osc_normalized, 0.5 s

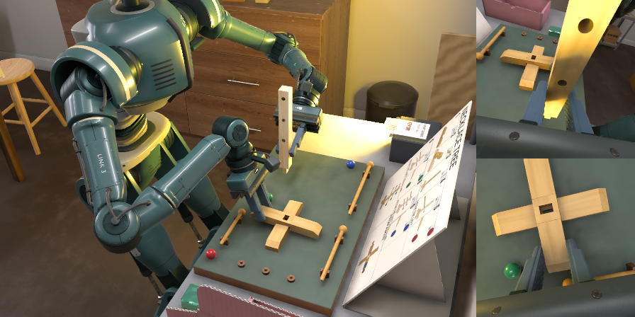R 411 -162 58, 33 -1 -94, -1 -100 1, 29. L 412 -15 129, 0 -91 -42, -100 0 0, 23. Base. Camera 777 -987 853, -37 72 -58, 91 41 -6

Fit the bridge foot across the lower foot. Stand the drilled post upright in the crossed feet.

[-0.015, -0.001, -0.012, 0.001, -0.015, 0.000, 1.00, 0.000, 0.000, 0.000, 0.000, 0.000, 0.000, 1.00, 0.000, 0.000, 0.000]
